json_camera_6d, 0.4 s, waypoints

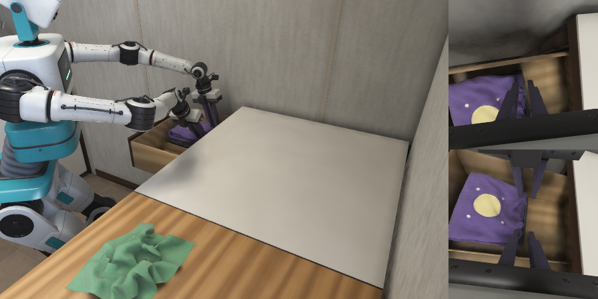R -102 -65 1448, 35 50 79, 86 16 -48, 22. L -45 -117 1539, 23 83 50, 85 8 -53, 22. Base. Camera 1417, -1 -86 -51
{"right": {"position": [-0.102, -0.065, 1.448], "rotation": [0.366, -0.852, 0.374, 0.861, 0.158, -0.484], "gripper": 0.022}, "left": {"position": [-0.045, -0.117, 1.539], "rotation": [0.478, -0.547, 0.687, 0.847, 0.080, -0.526], "gripper": 0.022}, "base": [0.000, 0.000, 0.000]}

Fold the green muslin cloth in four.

{"right": {"position": [-0.109, -0.105, 1.404], "rotation": [0.366, -0.852, 0.375, 0.861, 0.157, -0.483], "gripper": 0.022}, "left": {"position": [-0.050, -0.166, 1.504], "rotation": [0.473, -0.546, 0.691, 0.841, 0.046, -0.539], "gripper": 0.022}, "base": [0.000, 0.000, 0.000]}
